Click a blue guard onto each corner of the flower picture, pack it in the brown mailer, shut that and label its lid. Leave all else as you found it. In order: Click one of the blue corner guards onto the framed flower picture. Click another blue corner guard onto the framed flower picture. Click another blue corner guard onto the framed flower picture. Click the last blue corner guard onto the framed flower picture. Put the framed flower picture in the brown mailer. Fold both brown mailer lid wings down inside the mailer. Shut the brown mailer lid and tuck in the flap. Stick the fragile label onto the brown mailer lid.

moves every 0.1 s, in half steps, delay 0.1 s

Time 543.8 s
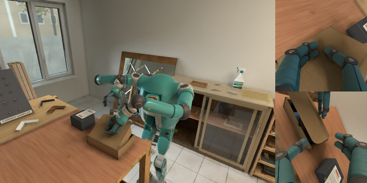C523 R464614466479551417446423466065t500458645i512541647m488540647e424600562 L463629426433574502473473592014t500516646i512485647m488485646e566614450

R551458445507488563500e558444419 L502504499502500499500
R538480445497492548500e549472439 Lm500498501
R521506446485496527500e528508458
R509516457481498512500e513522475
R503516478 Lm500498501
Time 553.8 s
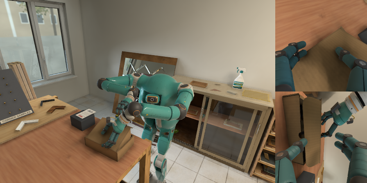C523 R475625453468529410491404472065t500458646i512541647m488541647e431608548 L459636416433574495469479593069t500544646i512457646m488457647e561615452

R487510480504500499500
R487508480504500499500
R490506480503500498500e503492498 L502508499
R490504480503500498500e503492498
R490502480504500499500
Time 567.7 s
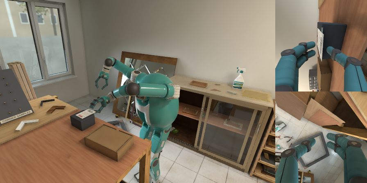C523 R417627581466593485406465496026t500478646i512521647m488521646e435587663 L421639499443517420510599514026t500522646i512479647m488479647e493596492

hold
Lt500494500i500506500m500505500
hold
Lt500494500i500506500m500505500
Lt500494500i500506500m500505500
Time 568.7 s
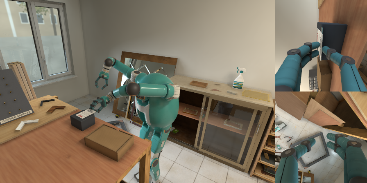C523 R417627580466593485406465496026t500478646i512521647m488521646e435587663 L421639499443517420510598514004t500510646i512490647m488489647e493596492

Lm500506500
Lt500496498i500504498m500502499
Lt500493496i500505497m500503497
hold
Lt500492497i500507498m500505498
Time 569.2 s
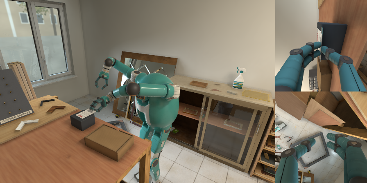C523 R417627580466593485406465496026t500478646i512521647m488521646e435587663 L421639499443517420510598514000t500507646i512493647m488492647e493596492

Li500507498
Lm500506499
Li500507497
hold
hold
L500502500
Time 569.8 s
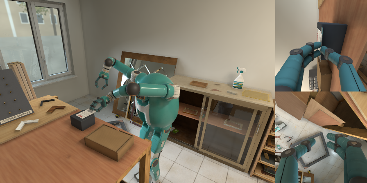C523 R417627580466593485406465496026t500478646i512521647m488521646e435587663 L421639499443517420510598514000t500506646i512493647m488493647e493596492

hold
hold
hold
L505494506
L510486515
L516476523e503470513
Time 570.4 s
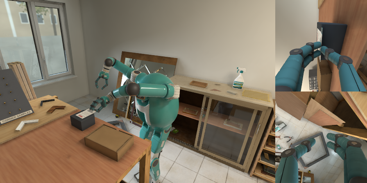C523 R417627580466593485406465496026t500478646i512521647m488521646e435587663 L421638499443517420510598514000t500507646i512493647m488493647e493595492

L519466528502500499500e504452522
L521456530505500496500e508436527
L522454531506500495500e513426530
L523448530506500495500e520422535
L523450530506498495500e523426536
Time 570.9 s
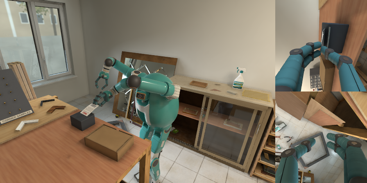C523 R417627580466593485406465496026t500478646i512521647m488521646e435588663 L426629507443521421512598517000t500506646i512493647m488493647e495583497

L515468519e514454524
L505492506
hold
hold
hold
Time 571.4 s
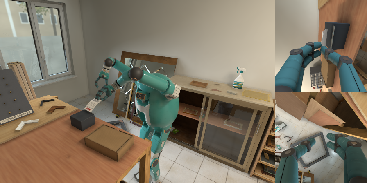C523 R417627580466593485406465496026t500478646i512521647m488521646e435588663 L429623511444524421514597520000t500506646i512493647m488493647e498573503

hold
L486462486509514485500
L475426469516530472500
L480414449518538468500
L491430433517542469500e597464396
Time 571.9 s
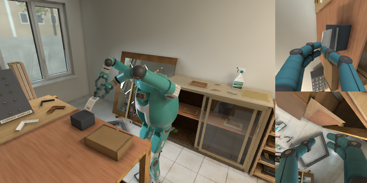C523 R417627581466593484406465496026t500478646i512521647m488521646e435587663 L426615508439534429526594523000t500506646i512493647m488493647e504567495

L500446419517546474500e606484389
L508460410516548478500e610506388
L519480401512548483500e608526395
L526484401510546490500e609534409
L533496403509544493500e605542423
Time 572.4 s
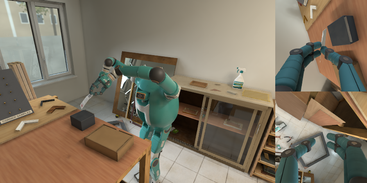C523 R417627580466593485406465496026t500478646i512521647m488521646e435587663 L427602487426557463555582518000t500506646i512493647m488493647e531565466

L537502405509542495500e599546438
L541514407509540498500e589552448
L545514409507538502500e582552459
L549526410505536503500e572556466
L551522416506536508500e566554474
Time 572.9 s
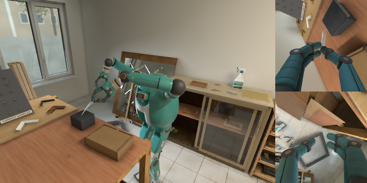C523 R417627580466593484406465496026t500478646i512521647m488521646e435587663 L438603462420561497560580502000t500506646i512493647m488493647e557578450

L555526421505536509500
L558534424506534511500
L560534427506532513500
L564536429504530515500
L568538434504530515500
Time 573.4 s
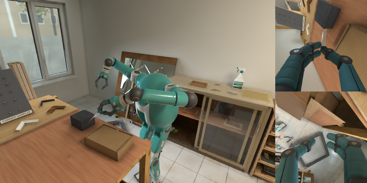C523 R417627580466593484406465496026t500478646i512521647m488521646e435587663 L453611441418553524552585489000t500506646i512493647m488493647e572593444

L569538438504528518500
L570540443505526519500e517562492
L569540448504524518500e508570494
L544528468503516510500
L515506490
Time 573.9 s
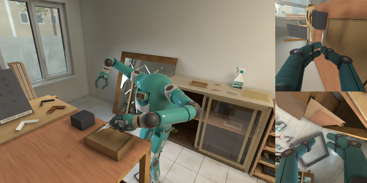C523 R417627580466593485406465496026t500478646i512521647m488521646e435587663 L472621425420539545535592481000t500506646i512493647m488493647e577609442

L500504503i500505498m500506497
hold
L499502498
L496514501495498494500
L492526503490498485500e493506498
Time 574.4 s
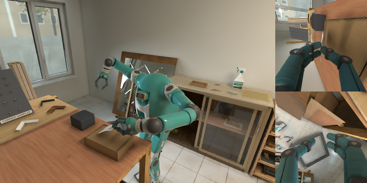C523 R417627581466593485406465496026t500478646i512521647m488521646e435587663 L474622423421538548532593481000t500506646i512493647m488493647e577610442

L494530505488500481500
L495530504490500480500
L498522501486500478500
L500524500486500476500
L502522499485500474500
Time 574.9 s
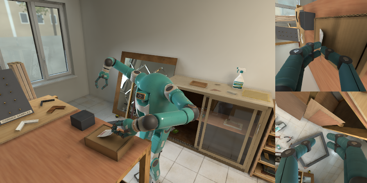C523 R417627580466593484406465496026t500478646i512521647m488521646e435587663 L473630424428555542547584472000t500506646i512493647m488493647e574610442

L502520499486500476500
L502510499490500485500
hold
hold
hold
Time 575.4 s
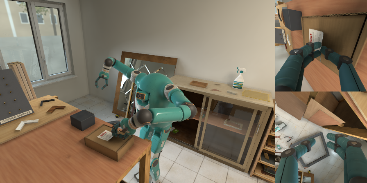C523 R417627581466593485406465496026t500478646i512521647m488521646e435587663 L473634423438570536560572465000t500506646i512493647m488493647e571607442

L500502500
L500504500
L502508499
L503510500
L503510500
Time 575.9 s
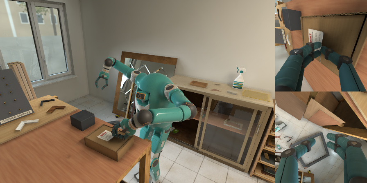C523 R417627580466593485406465496026t500478646i512521647m488521646e435587663 L473635423438569536560572465000t500506646i512493647m488493647e571607442

L500508500
L499510498
L499512498
L500512500
L500512500
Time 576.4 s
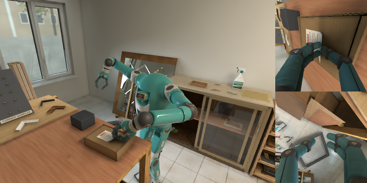C523 R417627581466593485406465496026t500478646i512521647m488521646e435587663 L474637423438569536560572465000t500506646i512493647m488493647e572608442

L500512500
hold
L500500500
L498500501
hold
Lt500492496m500505498
hold
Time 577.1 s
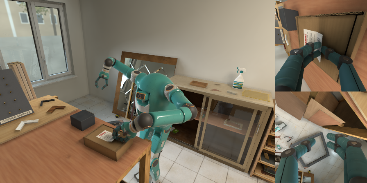C523 R417627580466593485406465496026t500478646i512521647m488521646e435587663 L474638423438569536560572465000t500507646i512493647m488493647e572609442

hold
L497496502493500488500t500493497i500504499m500504499
L494492505485500474500t500497499i500502500m500502500
L489492506482500468500t500501500i500499500m500499500
L488496507482500468500t500502500i500498500m500498500
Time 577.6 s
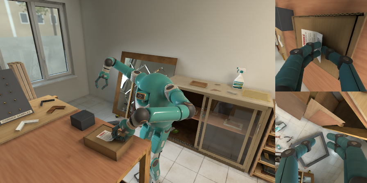C523 R417627581466593485406465496026t500478646i512521647m488521646e435587663 L473637424449580530570559459000t500508647i512493648m488492647e566605442

L488498507481500469500t500503500i500497500m500496500
L488498507481500469500t500504500i500495500m500495500
L488500507482500471500t500511499i500490499m500490500
L488500507482500471500t500515498i500488499m500489500
L489502506481500469500t500515498m500492500
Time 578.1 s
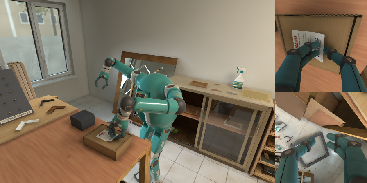C523 R417627581466593485406465496026t500478646i512521647m488521646e435587663 L471638425471594517581534453012t500515646i512486647m488486647e556601443

L491502505481500469500t500511498i500495500
L492504503482500471500t500507499i500498500m500498500
L494506505484500470500t500498501
L495506504484500470500t500495501
L495504504483500472500t500494501
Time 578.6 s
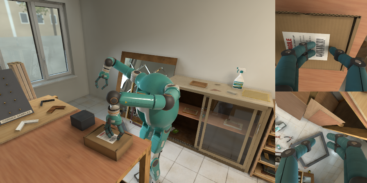C523 R417627580466593485406465496026t500478646i512521647m488521646e435587663 L470639426501600500586499450030t500526645i512479647m488479647e538596449

L498504501488500481500
hold
hold
hold
hold
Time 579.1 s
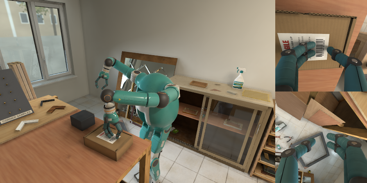C523 R417627581466593485406465496026t500478646i512521647m488521646e435587663 L469639426509599494586489450026t500522645i512479647m488479646e533595451

Lt500505500i500495500m500495501
Lt500513500i500487500m500484501
L505506496t500516500i500482500m500477500
L505506496i500482500m500475500
L503508498i500484500m500477500
L503508498i500488500m500482500
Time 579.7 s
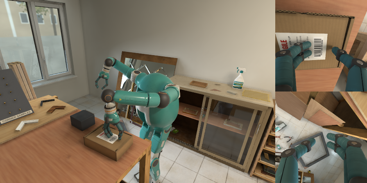C523 R417627581466593485406465496026t500478646i512521647m488521646e435587663 L470639425509599494586489450053t500536645i512467646m488467646e534595450

L503508498i500490500m500485500
L503508498i500493500
L503506498m500491501
L503506498i500498500m500494501
L505506496i500500501m500496501
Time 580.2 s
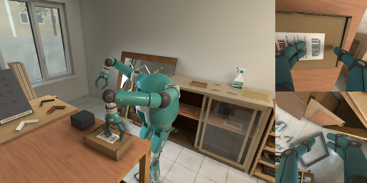C523 R417627581466593485406465496026t500478646i512521647m488521646e435588663 L472638425509599495586489450066t500539645i512456646m488455645e535595450

L506506498i500505500m500498501
L509506495i500506500m500500502
L517508489i500506500m500503502
L528508483m500506502
L534508481m500510501
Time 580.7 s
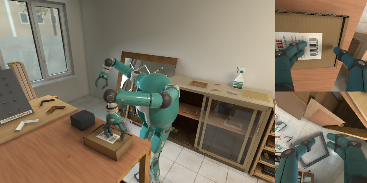C523 R417627581466593484406465496026t500478646i512521647m488521646e435587663 L473638424508599494586490450067t500539645i512460646m488450647e538595449

L531506481m500512501
L508506494m500513500
L485506510m500513500
L471508518m500510499
L469506519m500505500
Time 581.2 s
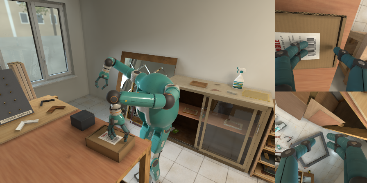C523 R417627580466593485406465496026t500478646i512521647m488521646e435587663 L476638422509599495586489450058t500539645i512462646m488466647e539596448

L468506520
L466508519m500497500
L466508519m500495500
L465510520i500498501m500493501
L465510520i500496501m500492501
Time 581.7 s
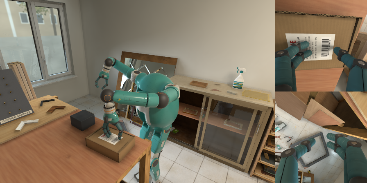C523 R417627581466593485406465496026t500478646i512521647m488521646e435587663 L468639427509599495586489450055t500539645i512464646m488470646e532596451

L465510520m500490501
L465512520i500494501m500489502
L466512519i500493501m500488502
L477512513i500492501m500487502
Li500492501m500486502
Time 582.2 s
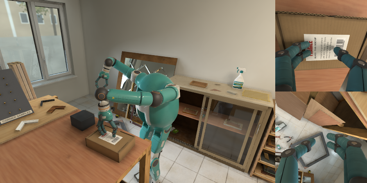C523 R417627581466593485406465496026t500478646i512521647m488521646e435587663 L460639431509599495586489451055t500539645i512465646m488468646e524596455

Lm500485502
Lm500484502
L496508501m500484501
L497488500m500484501
L500464500m500485501
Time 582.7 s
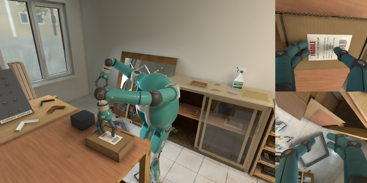C523 R417627581466593485406465496026t500478646i512521647m488521646e435588663 L459639432509599495586490451059t500539645i512461647m488464646e523596456

L505446503i500502500m500497500
L515440509i500504499m500508499
L529442518m500510499e530460497
L544444527m500508499e551448488
L552446533i500501500m500504500e561446487
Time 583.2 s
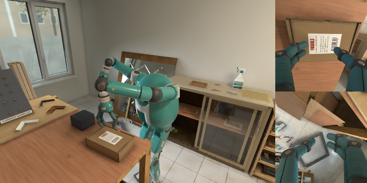C523 R417627581466593484406465496026t500478646i512521647m488521646e435587663 L462626434509599495586489450062t500539645i512461646m488458647e525589457

L550452535e556452494
L532470521e534470498
L511490507m500501500
hold
hold
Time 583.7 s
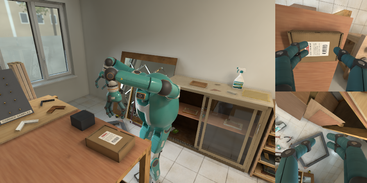C523 R417627581466593485406465496026t500478646i512521647m488521646e435587663 L472616441509599495586489450060t500539645i512462646m488461647e536579455

hold
hold
hold
hold
hold
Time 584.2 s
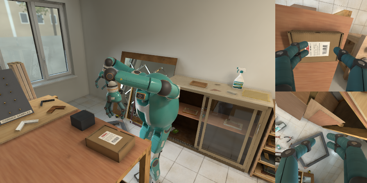C523 R417627581466593484406465496026t500478646i512521647m488521646e435587663 L472616441509599495586489450060t500539645i512462646m488462647e536579455

hold
hold
hold
hold
hold
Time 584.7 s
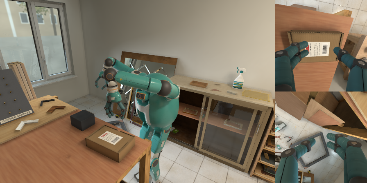C523 R417627581466593485406465496026t500478646i512521647m488521646e435587663 L472616441509599495586489450060t500539645i512462646m488462647e536579455

hold
hold
hold
hold
hold
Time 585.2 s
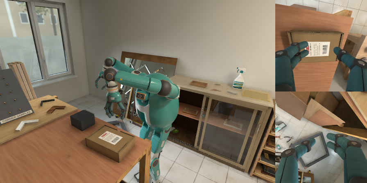C523 R417627580466593485406465496026t500478646i512521647m488521646e435587663 L472616440509599495586489450060t500539645i512462646m488462647e536579455

done
